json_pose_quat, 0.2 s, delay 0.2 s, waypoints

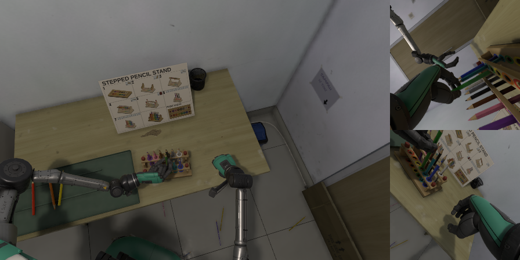R 607 -219 899, 10 -7 -99, 62 78 1, 24, tips 15 27 124, 21 66 125, 4 66 126, -13 67 122, -28 69 110. L 551 7 928, 99 -10 -11, 10 99 -1, 5, tips 16 -37 125, 24 -57 126, 7 -58 126, -10 -43 56, -22 -42 51. Base. Camera 271 -228 1937, 41 16 -90, 37 -93 1
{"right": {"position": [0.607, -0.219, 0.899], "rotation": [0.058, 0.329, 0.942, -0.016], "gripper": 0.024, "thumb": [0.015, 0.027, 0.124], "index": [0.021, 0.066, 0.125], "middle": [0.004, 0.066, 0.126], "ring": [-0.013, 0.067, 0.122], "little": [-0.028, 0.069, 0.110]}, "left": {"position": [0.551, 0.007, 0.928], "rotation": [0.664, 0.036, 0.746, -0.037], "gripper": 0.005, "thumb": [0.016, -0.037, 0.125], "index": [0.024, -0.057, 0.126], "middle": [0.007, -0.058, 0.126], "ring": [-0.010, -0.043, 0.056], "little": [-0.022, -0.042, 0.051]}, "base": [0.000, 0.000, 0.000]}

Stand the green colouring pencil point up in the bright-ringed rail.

{"right": {"rotation": [0.058, 0.325, 0.944, -0.015], "thumb": [0.016, 0.027, 0.124], "ring": [-0.012, 0.066, 0.122]}, "left": {"position": [0.550, 0.005, 0.918], "rotation": [0.671, 0.030, 0.739, -0.045], "gripper": 0.000, "thumb": [0.017, -0.048, 0.122], "index": [0.023, -0.052, 0.124], "middle": [0.006, -0.053, 0.124], "little": [-0.021, -0.041, 0.053]}}
